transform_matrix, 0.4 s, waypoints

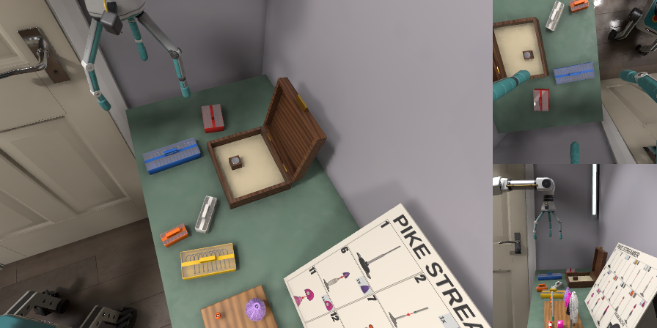R 588 -425 256, 0 0 -100, 10 99 0, 152, tips 0 -82 200, 71 41 200, -71 41 200. Base. Camera 206 -689 645, 52 9 -85, 19 -98 1
matrix: -0.995 0.102 -0.004 0.588 0.102 0.995 0.004 -0.425 0.004 0.004 -1.000 0.256; gripper: 0.152; thumb: 0.000 -0.082 0.200; index: 0.071 0.041 0.200; middle: -0.071 0.041 0.200
base: 0.000 0.000 0.000

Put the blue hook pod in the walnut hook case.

matrix: -0.903 0.430 -0.002 0.587 0.430 0.903 0.000 -0.425 0.002 0.000 -1.000 0.180; gripper: 0.120; thumb: 0.000 -0.064 0.200; index: 0.056 0.032 0.200; middle: -0.056 0.032 0.200
base: 0.000 0.000 0.001
